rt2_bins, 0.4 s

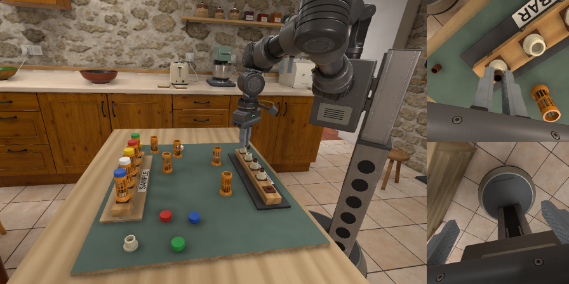R 317 15 1144, 0 0 -100, 0 -100 0, 110. L 267 500 923, 0 0 -100, 9 100 0, 12. Base. Camera -49 1160 1222, 52 -76 -38, -82 -58 5

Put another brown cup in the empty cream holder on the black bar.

0 128 128 128 128 128 128 0 128 128 130 128 128 128 184 128 128 128
